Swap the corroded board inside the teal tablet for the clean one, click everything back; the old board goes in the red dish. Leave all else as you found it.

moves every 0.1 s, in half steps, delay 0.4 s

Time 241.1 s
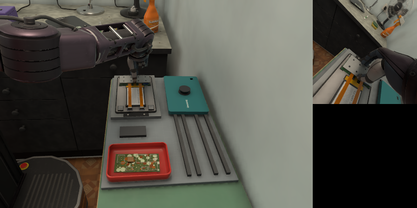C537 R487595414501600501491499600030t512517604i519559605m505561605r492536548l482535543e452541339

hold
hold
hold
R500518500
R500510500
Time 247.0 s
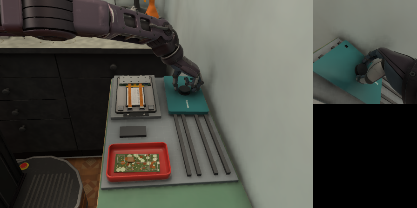C537 R528596400500600500600500505038t513513604i520565605m505564605r492534555l482532550e455530357

Rt500507499m500497499
Rt501515497i499495499m500494498r500500498l500501498
Rt501520495i499493498m499491497l501500498
Ri499492498r500500497l501500498
Rt501519495i499490497m500489496l501501498
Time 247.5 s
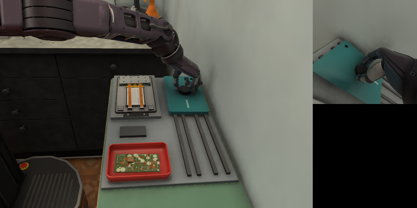C537 R528595400500600500600500505031t513515605i520559606m505559606r492534555l482532550e455530357

Rt501518496r500500498l501500498
Rr500500498l500500498
hold
Ri499492498r500500498l500500498
hold
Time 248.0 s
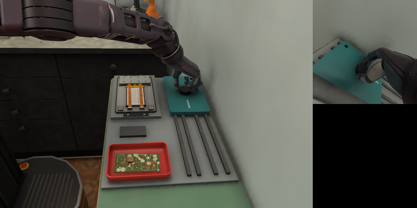C537 R528596400500600500600500505028t513518604i520558605m505559605r492534552l483533547e455530357

Rr500501498l500501498
R497496501
R497494501
R497490501
R497478501r500501499l500501500
R493464502
R468462500502498501500
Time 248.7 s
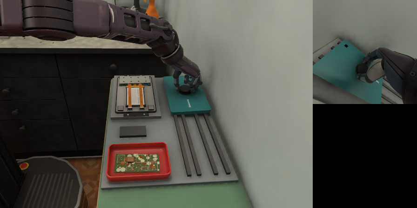C537 R528595400500600500600500505028t513518604i520558605m505559605r492534549l482534543e455530357

R439470498
R413482495500496500500e484446448
R400492495
R393498497498496499500
R395500497
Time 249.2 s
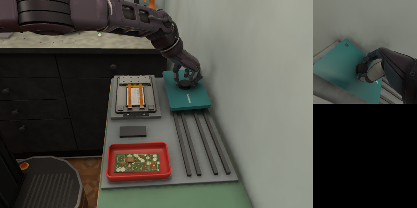C537 R526590400500600500600500506027t513518604i520557605m505559605r492535548l482535543e454526354

R400502495499496502500e483480462
R410502496e485482469
R437512497e493494485
R466518501
R487518502
